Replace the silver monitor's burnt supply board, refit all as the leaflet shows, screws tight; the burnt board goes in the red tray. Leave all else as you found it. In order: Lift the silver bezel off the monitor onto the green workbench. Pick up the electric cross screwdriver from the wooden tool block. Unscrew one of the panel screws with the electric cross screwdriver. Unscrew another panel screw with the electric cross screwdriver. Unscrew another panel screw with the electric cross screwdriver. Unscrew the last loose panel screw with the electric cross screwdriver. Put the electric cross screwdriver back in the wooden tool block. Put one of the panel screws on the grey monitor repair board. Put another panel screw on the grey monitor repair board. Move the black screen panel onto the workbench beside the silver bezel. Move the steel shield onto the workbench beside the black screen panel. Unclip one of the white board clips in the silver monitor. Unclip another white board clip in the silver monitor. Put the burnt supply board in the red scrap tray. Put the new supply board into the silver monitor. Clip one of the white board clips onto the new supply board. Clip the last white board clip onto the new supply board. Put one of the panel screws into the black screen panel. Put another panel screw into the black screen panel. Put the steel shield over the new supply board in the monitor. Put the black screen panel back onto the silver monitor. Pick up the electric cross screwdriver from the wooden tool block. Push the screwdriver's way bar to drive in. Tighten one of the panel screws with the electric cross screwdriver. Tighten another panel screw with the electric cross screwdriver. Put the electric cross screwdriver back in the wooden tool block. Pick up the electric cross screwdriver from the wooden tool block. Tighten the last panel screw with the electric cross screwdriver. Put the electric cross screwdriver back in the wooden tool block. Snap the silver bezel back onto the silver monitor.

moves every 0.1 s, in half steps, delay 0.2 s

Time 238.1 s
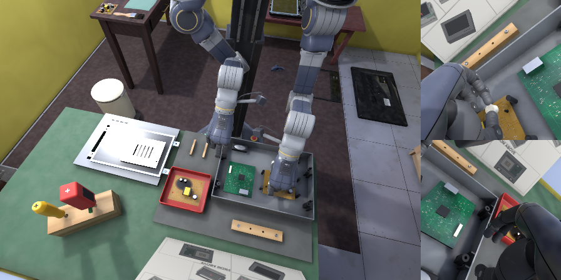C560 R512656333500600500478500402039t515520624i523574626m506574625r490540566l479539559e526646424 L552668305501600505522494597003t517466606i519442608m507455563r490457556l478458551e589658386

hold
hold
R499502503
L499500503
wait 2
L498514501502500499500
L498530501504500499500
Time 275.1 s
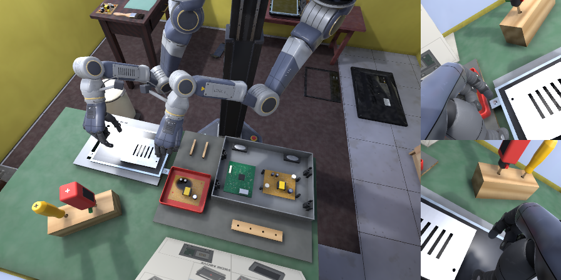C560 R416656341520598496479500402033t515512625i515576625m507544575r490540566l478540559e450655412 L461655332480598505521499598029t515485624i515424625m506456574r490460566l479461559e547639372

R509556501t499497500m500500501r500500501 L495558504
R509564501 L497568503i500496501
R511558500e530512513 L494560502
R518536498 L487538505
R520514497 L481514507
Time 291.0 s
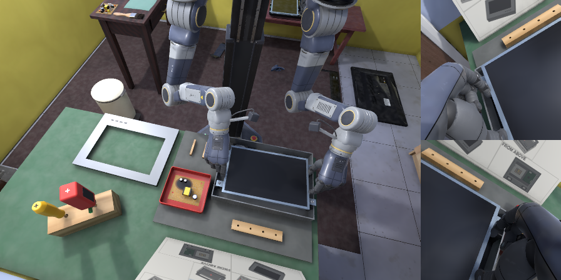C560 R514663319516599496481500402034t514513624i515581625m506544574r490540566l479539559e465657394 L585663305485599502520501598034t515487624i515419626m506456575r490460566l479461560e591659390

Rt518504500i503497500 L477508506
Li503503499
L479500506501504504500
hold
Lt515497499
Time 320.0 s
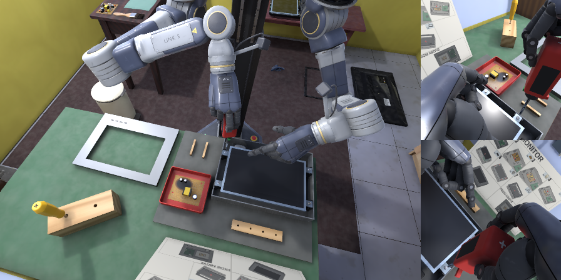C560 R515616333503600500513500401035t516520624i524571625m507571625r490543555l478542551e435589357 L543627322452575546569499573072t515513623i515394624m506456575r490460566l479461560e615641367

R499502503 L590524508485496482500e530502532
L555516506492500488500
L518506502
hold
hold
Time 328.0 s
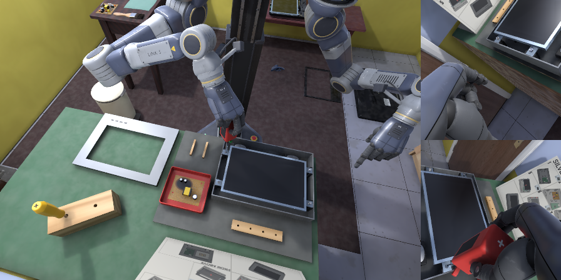C560 R515622334502600500559499420035t522520624i523571625m506569625r490543555l478542551e425600368 L626648326500600500561500580072t515513623i515394624m506456575r490460566l479461560e635642405

Re499490496
Rt500541484
hold
hold
Rt499541484
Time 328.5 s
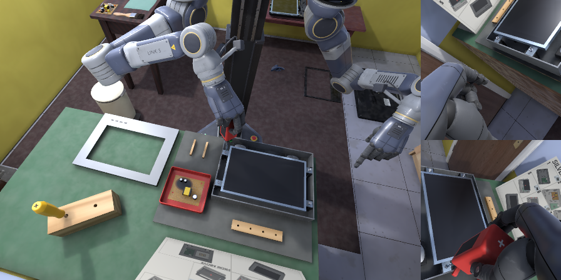C560 R515621334502600500559498420035t522520624i523571625m506569625r490543555l478542551e425599367 L626648326500600500561500579072t515513623i515394624m506456575r490460566l479461560e636643405

R497502503
R497504503
hold
Rt499541484i498479493
hold
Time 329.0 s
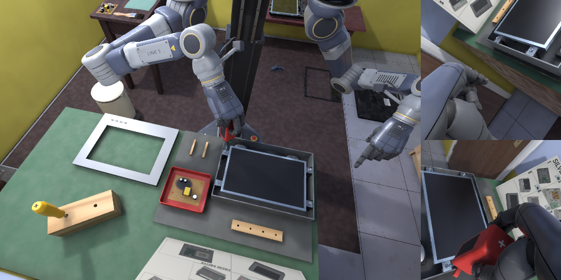C560 R515622334502600500559499420035t520520624i523571625m506570625r490543555l478542551e425600368 L626648326500600500561500579072t515513623i515394624m506456575r490460566l479461560e636643405

hold
R506472500
R518450498500502500500
R552464490500508500500e548448444
R585488482500512500500e576450428
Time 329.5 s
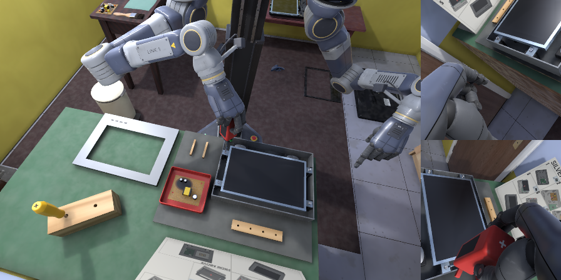C560 R516618333502600500559499419035t517520624i523571625m506571625r490543555l478542551e426598367 L626648326500600500561500580072t515513623i515394624m506456575r490460566l479461560e636643405

R601498479500512500500e594458426
R601500481500512500500e602468434
R600498481499514498500e602472446
R599498479497514499500e603474457
R599498479497514499500t501540484m499479491e605474467
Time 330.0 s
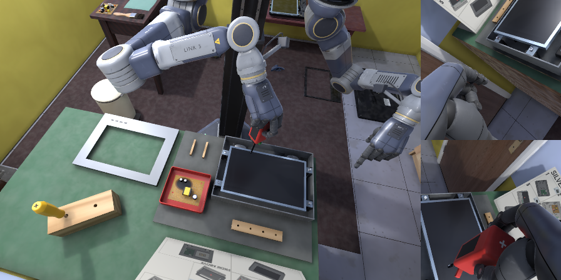C560 R540615328502600501550500414035t516520624i523571625m506571625r490543555l478542551e446587349 L626648326500600500561500580072t515513623i515394624m506456575r490460566l479461560e635643405

R599500479500512500500
R599500479500512500500
R597498480497514499500
R596498478497514499500e605488503
R593500480497512499500e601488510
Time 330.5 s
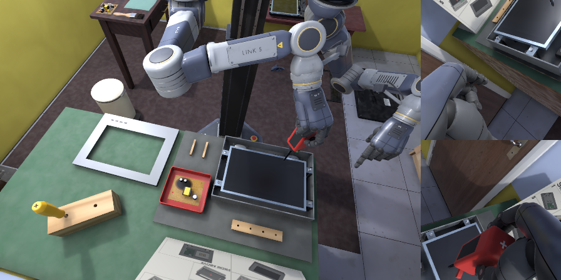C560 R568615322502600500539500408035t514520624i523570625m505571625r490543555l478542551e476582341 L626648326500600500561500580072t515513623i515394624m506456575r490460566l479461560e636643405

R571508485499510498500e577492513
R545514490499506498500
R519510495
R502504499
hold
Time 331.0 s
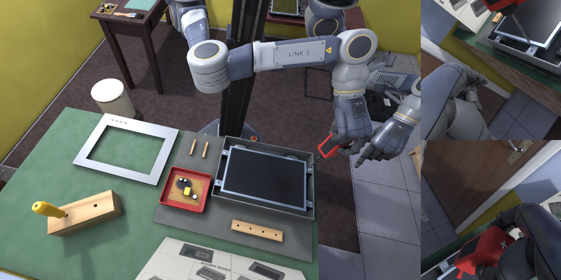C560 R588617318502600500530499405035t514520624i523570625m505571625r490543555l478542551e500580343 L626648326500600500561500580072t515513623i515394624m506456575r490460566l479461560e636643405

hold
hold
hold
R497498503
R497496503
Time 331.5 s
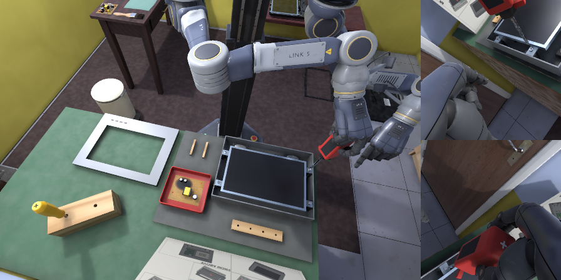C560 R588617317502600500530499405035t514520624i523570625m505571625r490543555l478542551e500580343 L626648326500600500561500579072t515513623i515394624m506456575r490460566l479461560e636643405

hold
Rt504541485
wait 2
R499514504498502501500
R499528504497502499500
R498532505
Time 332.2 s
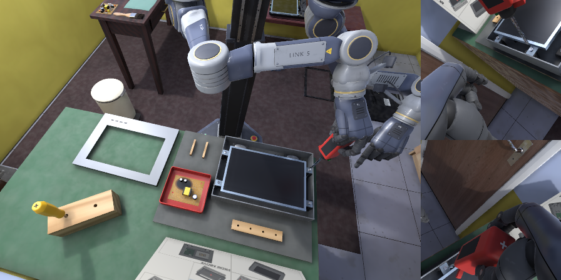C560 R588617317502600499530499405035t514520624i523570625m505571625r490543555l478542551e500580343 L626648326500600500561500580072t515513623i515394624m506456575r490460566l479461560e636643405

R497526503
R497516503
R497516503
hold
hold
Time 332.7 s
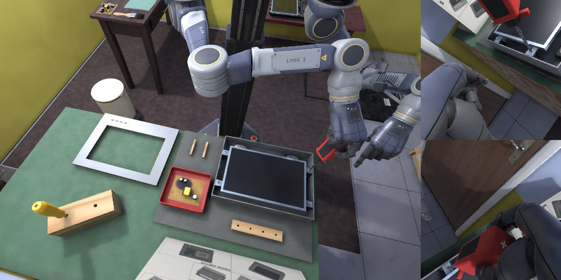C560 R589622318503600498530497405035t514520624i523570625m505571625r490543555l478542551e500583343 L626648326500600500561500580072t515513623i515394624m506456575r490460566l479461560e636643405

hold
L498500501
hold
hold
R496516501
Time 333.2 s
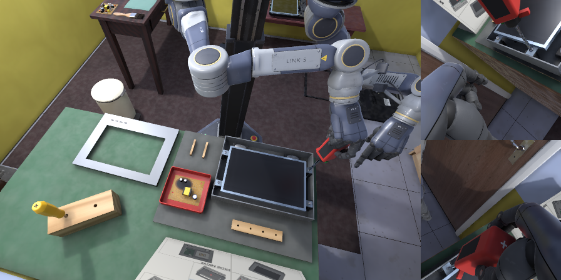C560 R589622318503600498530498405035t514520624i523570625m505571625r490543555l478542551e500583343 L626648326500600500561500580072t515513623i515394624m506456575r490460566l479461560e636643405

hold
R497516503
R497518503
hold
R496518501
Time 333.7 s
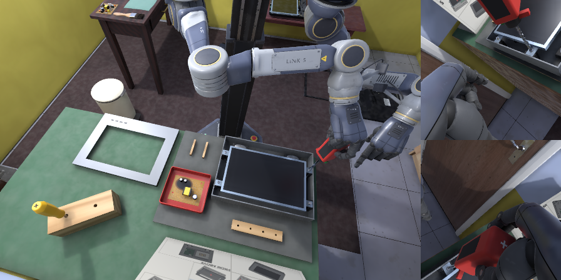C560 R589622318503600498530498405035t514520624i523570625m505571625r490543555l478542551e500584343 L626648326500600500561500579072t515513623i515394624m506456575r490460566l479461560e636643405

Rt505541485i498480494
R496520501
R497520503
R497520503
hold
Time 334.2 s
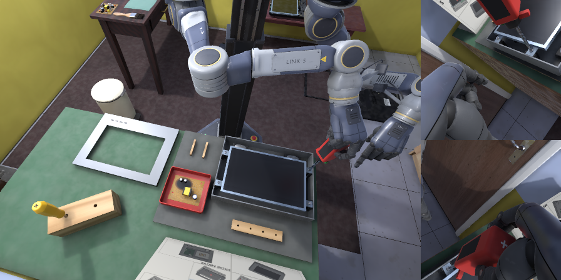C560 R589623318503600498530497405035t514520624i523570625m505570625r490543555l478542551e500584343 L626648326500600500561500580072t515513623i515394624m506456575r490460566l479461560e636643405

R496522501
hold
Rt505541484m500480492
hold
hold
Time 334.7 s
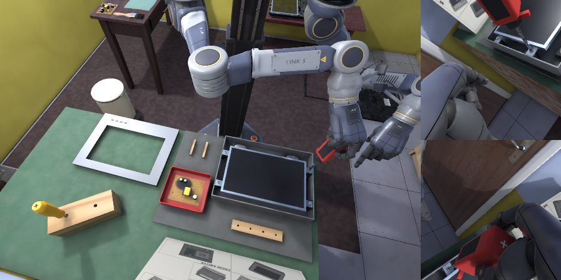C560 R589623318503600498530497405035t515520624i523570625m505570625r490543555l478542551e500584343 L626648326500600500561500580072t515513623i515394624m506456575r490460566l479461560e636643405

hold
hold
hold
Rt513541485i498482494m499477491
Rt517542485i498484495
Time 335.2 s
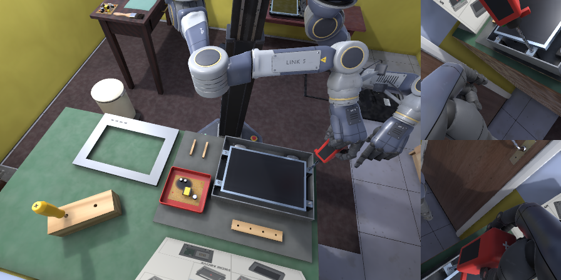C560 R589623318504600498531497405035t506520623i524568625m507572625r490544555l478542551e500584343 L626648326500600500561500580072t515513623i515394624m506456575r490460566l479461560e636643405

Rt520542485i497485495
hold
R494516502501500502500t521543484
R494506502501486502500e484494497
R494500500501474502500t522543484
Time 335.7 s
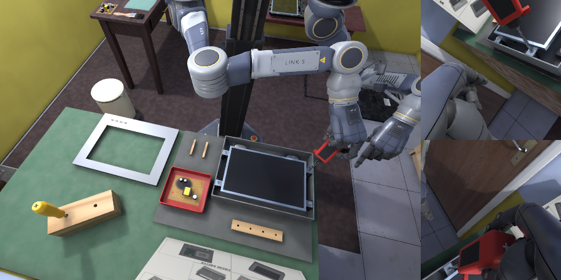C560 R589623318504600498532497405034t505520623i524566624m509572625r490544555l478542551e500584343 L626648326500600500561500580072t515513623i515394624m506456575r490460566l479461560e636643405

R494498500501470502500
R496498501500468500500t519543483i497483494
R499496503499468498500
R499496504499472498500
R499496504
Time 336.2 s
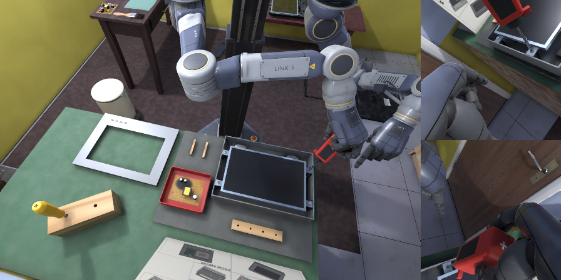C560 R588623317503600500558498418036t516519624i523569625m507570625r490543555l478542551e494585342 L626648325500600500561500579072t515513623i515394624m506456575r490460566l479461560e636643404

Rt508542484i498480494m498480492
hold
hold
R499496503500496500500
R496496501500488500500t506542484m500481492
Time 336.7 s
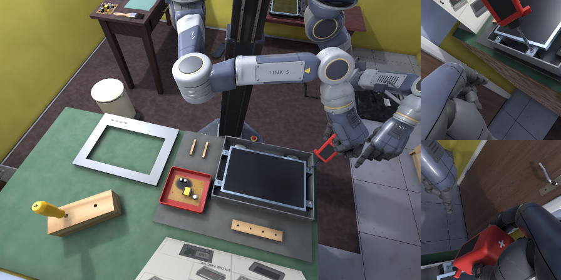C560 R589623318503600500565498424035t519520624i523570625m506570625r490543555l478542551e491587341 L626648326500600500561500579072t515513623i515394624m506456575r490460566l479461560e636643405

R496494501499486498500
R497494503499488498500e493494498
R499494503500486500500t502541484i499478493
R499494503500484500500
R497498503500486500500t499541484
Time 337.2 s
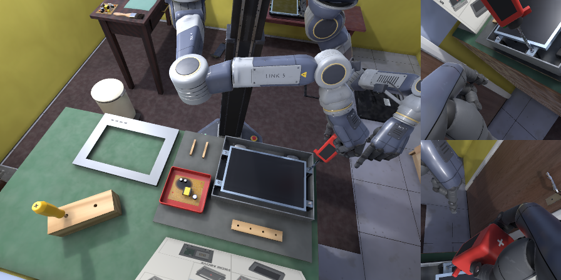C560 R589623318503600500574498433035t523520624i522571625m506569625r490543555l478542551e490588341 L626648325500600500561500579072t515513623i515394624m506456575r490460566l479461560e636643405

R497500503500486500500
Rt498541484
R497498503
Rt497541484
hold
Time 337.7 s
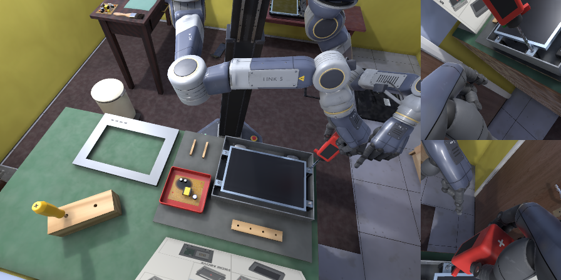C560 R589622317503600500581498441035t522520624i523571625m506569625r490543555l478542551e489588341 L626648326500600500561500580072t515513623i515394624m506456575r490460566l479461560e636643405

R497498503
R497498503500498500500
hold
hold
R497474497500504500500
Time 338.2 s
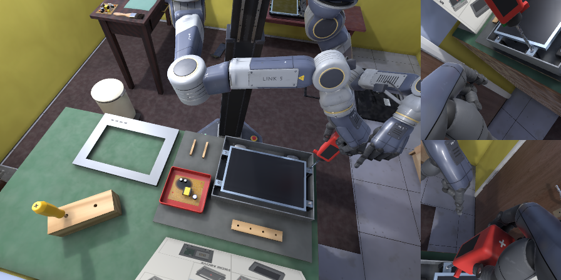C560 R589621318503600500581498442035t518520624i524571625m506570625r490543555l478542551e489588341 L626648326500600500561500580072t515513623i515394624m506456575r490460566l479461560e636643405

R496452489500510500500
R491464476500522500500t500540485i498479494
R487488464500532500500e513478502
R486498456500538500500e511480502
R488498455500538500500e520482503
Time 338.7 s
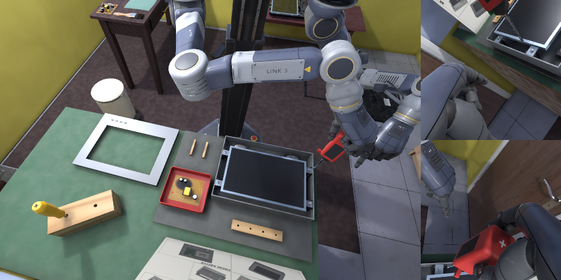C560 R588615313503600500574498433035t517520624i524571625m507571625r490543555l478542551e490585341 L626648326500600500561500580072t515513623i515394624m506456575r490460566l479461560e636643405

R487500458500538500500e518486504
R487500458498538501500e521488505
R487496458498536501500e530486506
R486498456500536500500e532490507
R486498456500538500500e533490509
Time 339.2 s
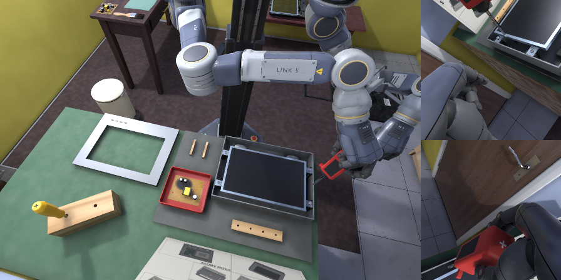C560 R585615300503600500545499411035t515520624i524570625m507571625r490543555l478542551e494580342 L626648326500600500561500580072t515513623i515394624m506456575r490460566l479461560e635642405

R487500458498536501500e536488511
R489508468498528501500
R493512479499520498500
R495510491500510500500
hold
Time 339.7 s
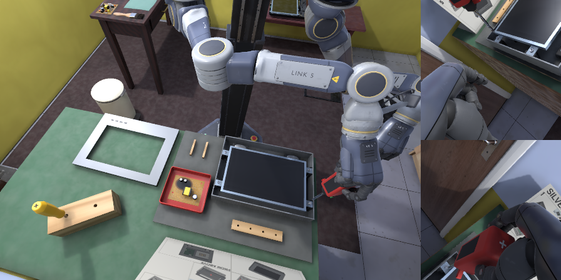C560 R582616289502600499516499401035t515520624i524570625m507571625r490543555l478542551e503579344 L626648326500600500561500580072t515513623i515394624m506456575r490460566l479461560e636643405

R498498505498500501500t504541484m499479491
R499498504
R497500503
R498514505499500498500
R496526508499500496500
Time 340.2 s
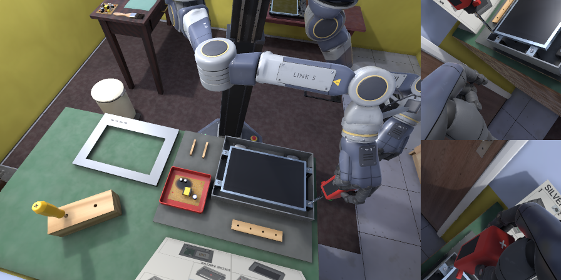C560 R582617288502600499513498401035t515520624i524570625m507571625r490543555l478542551e504579345 L626648326500600500561500579072t515513623i515394624m506456575r490460566l479461560e636643405

R496530508
R495526504
R497518503
hold
hold
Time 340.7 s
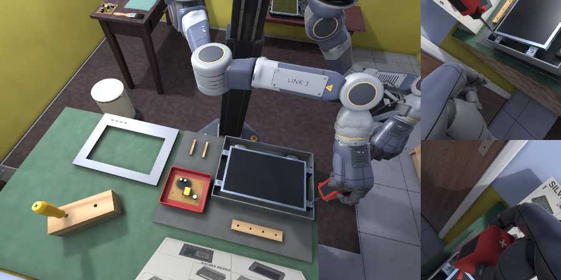C560 R582622289504600497513497401035t515520624i524570625m507571625r490543555l478542551e502582344 L626648326500600500561500579072t515513623i515394624m506456575r490460566l479461560e636643405

Rt505541484
R497518503
hold
hold
R497518503
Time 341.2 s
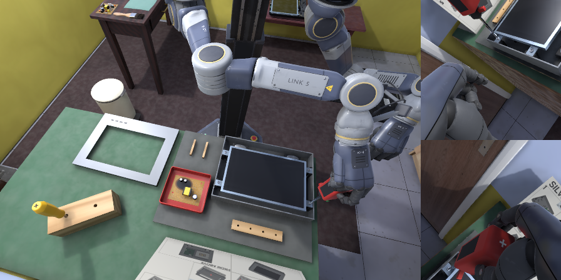C560 R582622289504600497513497401035t515520624i524570625m507571625r490543555l478542551e502582344 L626648326500600500561500580072t515513623i515394624m506456575r490460566l479461560e636643405

R497520503
hold
R496520501
R496522501
R497522503
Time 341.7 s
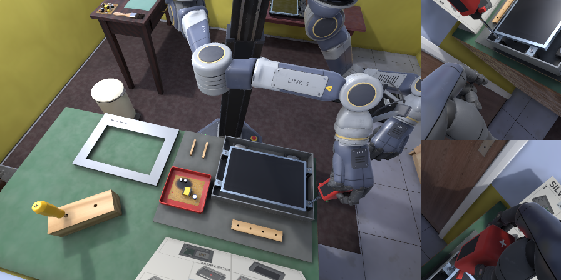C560 R582622289504600497513497401035t515520624i524570625m507571625r490543555l478542551e502583344 L626648326500600500561500580072t515513623i515394624m506456575r490460566l479461560e636643405

R497524503t506541484
hold
R497526503
hold
R496526501t503541484m498480492
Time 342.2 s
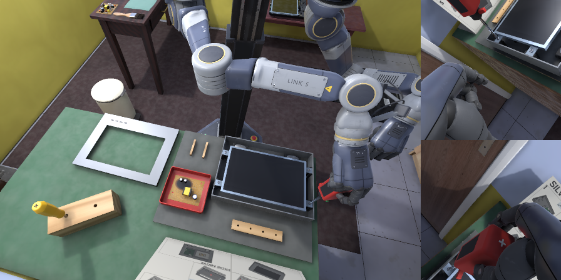C560 R582622289504600497513497401035t517520624i524570625m507571625r490543555l478542551e502583344 L626648326500600500561500579072t515513623i515394624m506456575r490460566l479461560e636643405

R496528501
hold
R495528504
hold
R496528501
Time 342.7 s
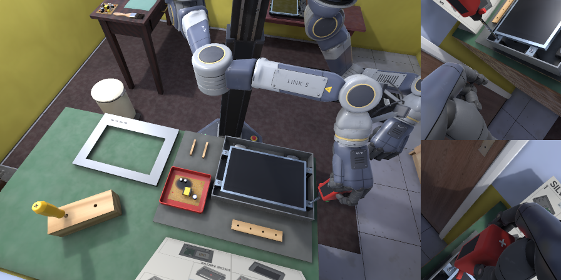C560 R582623289505600497513497401035t517520624i524570625m506571625r490543555l478542551e503583344 L626648326500600500561500580072t515513623i515394624m506456575r490460566l479461560e636643405

hold
hold
hold
hold
hold
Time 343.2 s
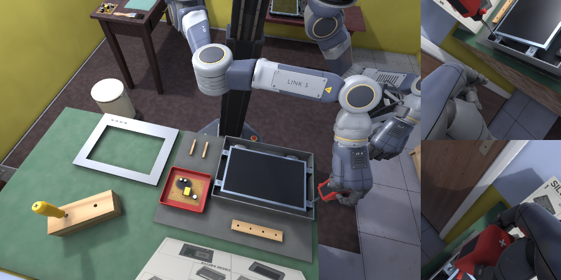C560 R582623289504600497513497401035t514520624i524570625m506571625r490543555l478542551e503583344 L626648326500600500561500580072t515513623i515394624m506456575r490460566l479461560e636643405

Rt512540485
hold
hold
R492512503501490504500
R492502501501476504500e477494495
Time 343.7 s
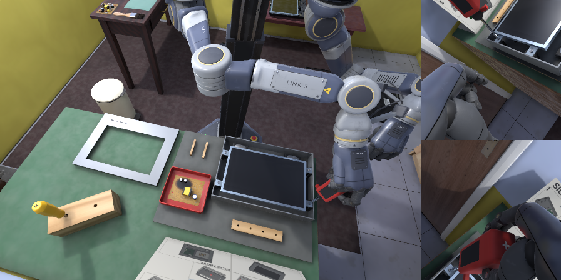C560 R583623289505600497515497401034t504521623i525567625m508573625r490544555l478542551e502583344 L626648326500600500561500580072t515513623i515394624m506456575r490460566l479461560e636643405

R492500501501472502500
R494498502500470500500
R496498506500468500500t509541485m499479492
R498498505498468501500t506541485m499480493
R499498503498480501500
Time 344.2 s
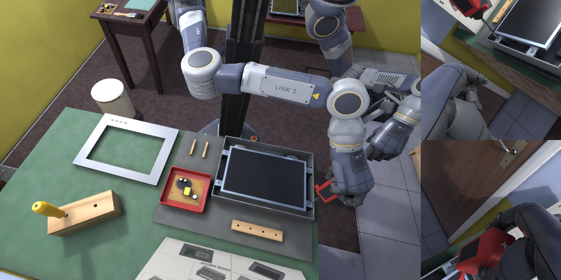C560 R582623288504600499538498408035t511520624i524569625m506572625r490543555l478542551e496584342 L626648325500600500561500579072t515513623i515394624m506456575r490460566l479461560e635642405

Rt505541485
hold
Rt504541485
hold
hold
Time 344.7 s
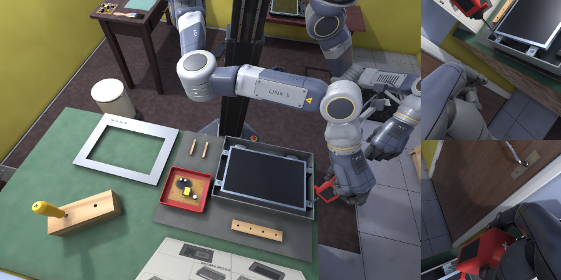C560 R582623288504600499549497413035t509520624i524569625m507572626r490543555l478542551e494585342 L626648326500600500561500580072t515513623i515394624m506456575r490460566l479461560e635642405

R495498504
hold
Rt504540485
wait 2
R497496503502504499500t503540485
R497494503502510499500
R497494503500514500500
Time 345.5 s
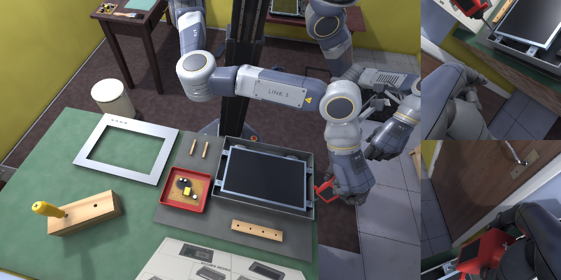C560 R582623288504600499549497413035t507520623i524569625m507572626r490543555l478542551e494585342 L626648326500600500561500580072t515513623i515394624m506456575r490460566l479461560e635642405

R498494505499514503500
R498494505499512503500
R498496505501512502500
R497498503
R496498501
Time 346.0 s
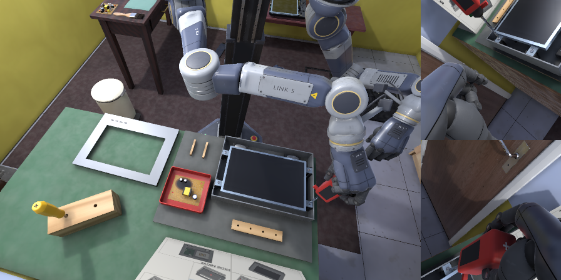C560 R582622289504600498538497408034t503521623i524567625m507573626r490544555l478542551e496584342 L626648326500600500561500580072t515513623i515394624m506456575r490460566l479461560e635642405

hold
R497498503500502500500
hold
hold
R497470503
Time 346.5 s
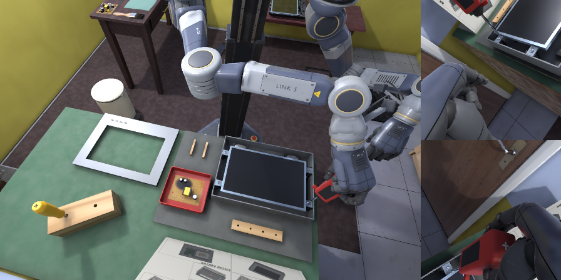C560 R582622288504600499535498406034t503521623i524567625m507573626r490544555l478542551e497584342 L626648326500600500561500579072t515513623i515394624m506456575r490460566l479461560e635642405

R491444503
R461446503e473472497
R427466503500504500500e438482493
R401484497500506500500e413496493
R393496498500506500500e406504498
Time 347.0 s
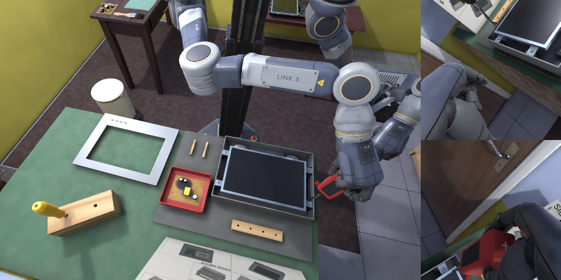C560 R579613289504600499535497406034t503521623i524567625m507573626r490544555l478542551e494580342 L626648326500600500561500580072t515513623i515394624m506456575r490460566l479461560e635642405

R391502499500506500500e408506503
R394502502502506499500e410508511
R394498502502506499500e412508515 Le503496497
R394500500500504500500e416512520
R393500498500504500500e418510525 Le499494498
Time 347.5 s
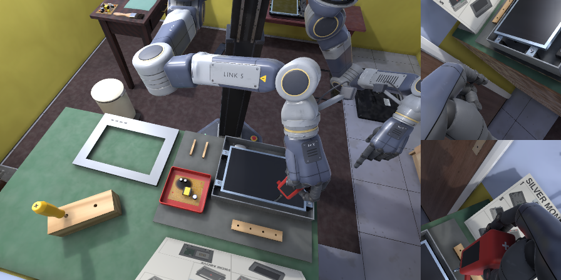C560 R551612287504600498529497404034t502521623i524567625m507573626r490544555l478542551e469581342 L626648326500600500561500580072t515513623i515394624m506456575r490460566l479461560e635643405

R392504501500506500500e420508533
R394502500500506500500i498484494m499478491e427512535 Le506500494
R395498497500506500500e433512537
R394500500502506499500e438510539
R393504502502506499500e441510542
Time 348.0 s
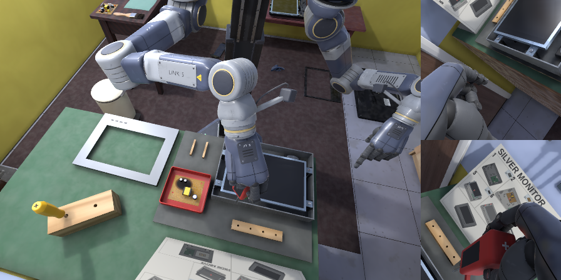C560 R521612286505600497524496403034t502521623i524567625m508573626r490544555l478542551e445584350 L626648326500600500561500579072t515513623i515394624m506456575r490460566l479461560e635643405

R394500500500506500500t510539487i497485495m497479492e444508546
R395500497500506500500e450512545
R396500499500504500500e455512546
R394502500500504500500e459512546
R394500500500506500500t511539487e466510542
